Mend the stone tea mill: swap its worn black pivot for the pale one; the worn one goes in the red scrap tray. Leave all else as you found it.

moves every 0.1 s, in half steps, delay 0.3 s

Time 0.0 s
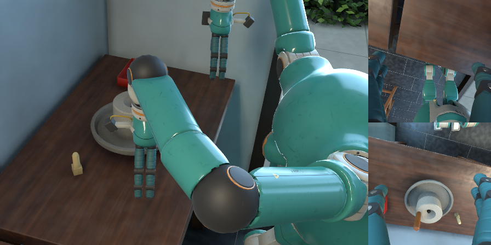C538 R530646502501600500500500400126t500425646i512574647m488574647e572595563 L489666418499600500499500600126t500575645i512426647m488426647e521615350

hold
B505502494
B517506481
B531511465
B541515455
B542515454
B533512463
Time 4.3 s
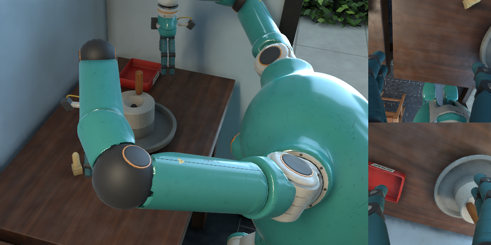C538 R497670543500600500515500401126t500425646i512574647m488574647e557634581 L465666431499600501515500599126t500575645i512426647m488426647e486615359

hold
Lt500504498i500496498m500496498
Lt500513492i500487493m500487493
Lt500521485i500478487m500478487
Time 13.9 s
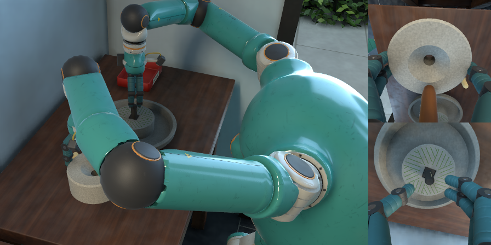C538 R476681506500600495515495401046t500468645i512531647m488531647e521641565 L460671419505600499404505527110t500564647i512436647m488437648e491611353

hold
hold
hold
hold
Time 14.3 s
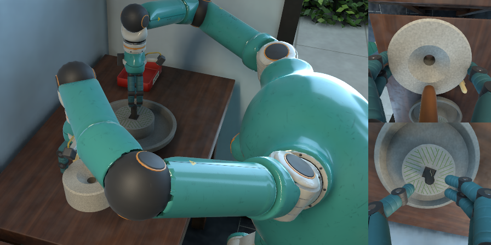C538 R476681506500600495515495401046t500468645i512531647m488531647e521641565 L460671417505600499404505527110t500564647i512436647m488437647e491611351

R504498501
L504488501
hold
hold
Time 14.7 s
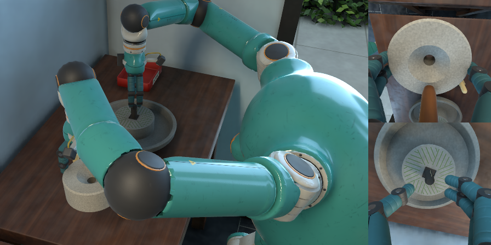C538 R476681506500600495515495401046t500468645i512531647m488531647e522641566 L460671417505600499404505527110t500564647i512436647m488437647e491611351

hold
R500512500t500505500i500495500m500495500
R501524501
R501532501i500495500m500495500
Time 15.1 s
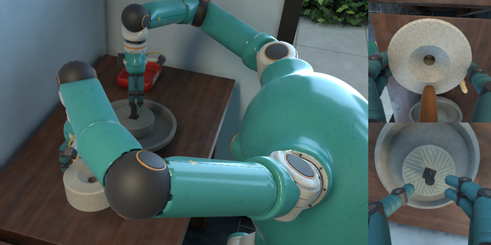C538 R477681506500600495515495401046t500468645i512531647m488531647e522640566 L460671417505600499404505527110t500564647i512436647m488437647e491611351

R501536501t500504500i500495500m500495500
R500532500t500504500i500495500m500495500
R500524500t500504500i500495500m500495500
R501514501t500504500i500495500m500495500
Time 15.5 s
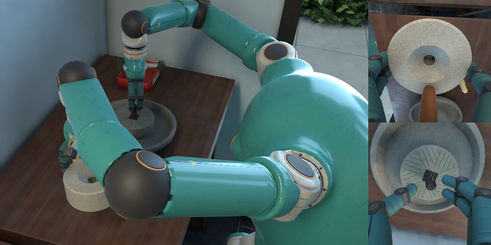C538 R477688506501600496515496401035t500473645i512525647m488525647e522643566 L460671417505600499404505527110t500564647i512436647m488437647e491611351

Rt500504500i500495500m500495500
Rt500504500i500495500m500495500
Rt500504500i500495500m500495500
Rt500504500i500495500m500495500
